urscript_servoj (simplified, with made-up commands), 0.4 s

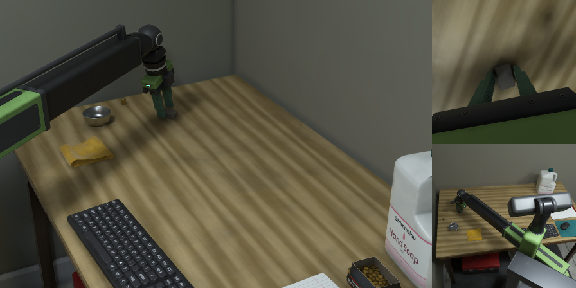R joints -76 378 1 -75 -92, 267 939 26, 6 26 -96, 21 94 27, 40. Torso joints 448. Camera 887 -944 948, -21 86 -47, 97 23 -1
servoj([-1.3296, 0.378, 0.0205, -1.3032, -1.5975])
rq_move(163)
set_torso([0.448])

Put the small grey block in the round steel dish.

servoj([-1.3208, 0.378, 0.0185, -1.3037, -1.6198])
